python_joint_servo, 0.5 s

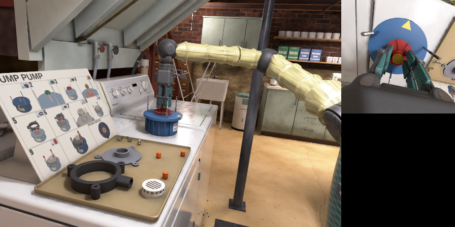R joints 147 70 39 101 107 91 -146, 657 -547 133, 0 0 -100, 19 98 0, 36. Torso joints 562. Camera 539 472 342, 8 -97 -24, -99 -10 7
arm.servo_j([2.560, 1.229, 0.681, 1.770, 1.864, 1.581, -2.550])
arm.gripper.move(0.036)
torso.move(0.562)

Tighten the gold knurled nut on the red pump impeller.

arm.servo_j([2.560, 1.226, 0.682, 1.768, 1.866, 1.581, -2.550])
arm.gripper.move(0.013)
